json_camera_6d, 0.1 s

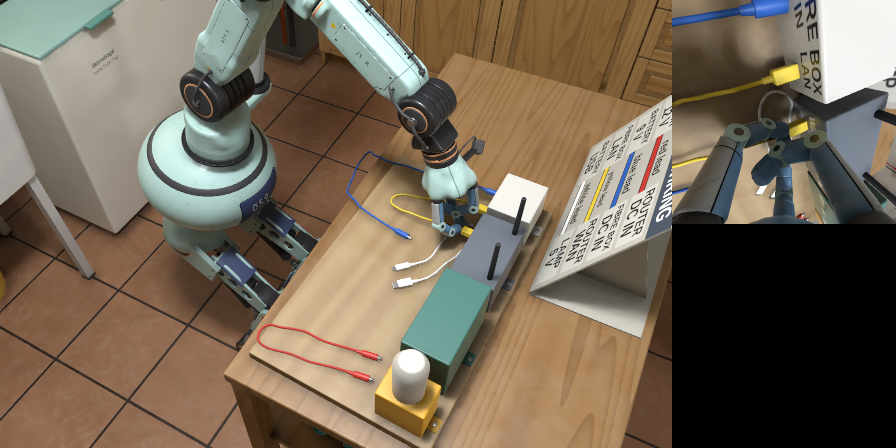R 231 2 1187, 34 75 56, 22 52 -83, 8, tips 0 -2 139, -18 -10 95, -12 7 138. Base. Camera 1825, -3 -65 -76
{"arm": {"position": [0.231, 0.002, 1.187], "rotation": [0.917, -0.398, -0.012, 0.216, 0.521, -0.826], "gripper": 0.008, "thumb": [0.000, -0.002, 0.139], "index": [-0.018, -0.010, 0.095], "middle": [-0.012, 0.007, 0.138]}, "base": [0.000, 0.000, 0.000]}

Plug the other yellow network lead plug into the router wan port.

{"arm": {"position": [0.235, 0.004, 1.184], "rotation": [0.916, -0.402, -0.013, 0.214, 0.516, -0.830], "gripper": 0.014, "thumb": [0.000, -0.009, 0.139], "index": [-0.018, -0.010, 0.096], "middle": [-0.017, 0.010, 0.137]}, "base": [0.000, 0.000, 0.000]}
